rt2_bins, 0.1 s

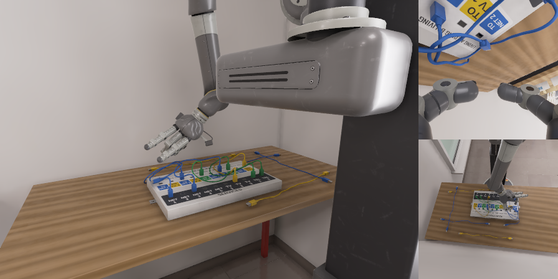R 576 108 150, 30 59 -75, -68 68 27, 22, tips 0 -24 158, 30 124 157, 0 21 160, -30 123 158. Base. Camera -217 405 404, 83 -50 -23, -52 -85 -1

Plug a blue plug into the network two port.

0 126 126 124 119 123 152 218 128 128 128 128 128 128 128 128 128 128 128 128 128 128 128
